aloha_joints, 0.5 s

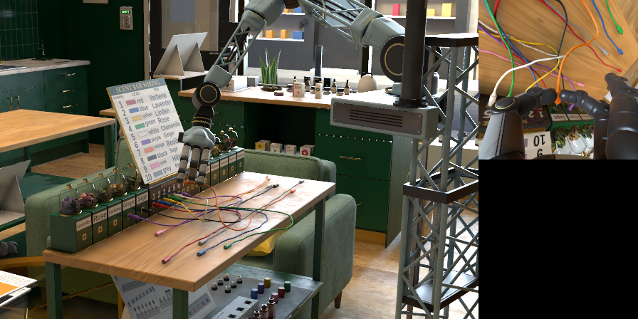R joints 3 62 42 108 -35 22 -80, 556 405 998, -16 38 -91, -64 66 39, 3, tips 0 -14 158, 30 94 177, 0 12 160, -30 93 177. Torso joints 752. Base. Camera -1015 1937 1569, 65 -73 -22, -74 -67 2
[0.058, 1.089, 0.733, 1.889, -0.603, 0.380, -1.394, 0.02, 0.000, -0.014, 0.158, 0.030, 0.094, 0.177, 0.000, 0.012, 0.160, -0.030, 0.093, 0.177, 0.752, 0.000, 0.000, 0.000]

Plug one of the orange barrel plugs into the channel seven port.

[0.290, 1.180, 0.728, 1.883, -0.543, 0.290, -1.386, 0.00, 0.000, -0.006, 0.153, 0.030, 0.094, 0.177, 0.000, -0.002, 0.152, -0.030, 0.092, 0.178, 0.752, 0.000, 0.000, 0.000]
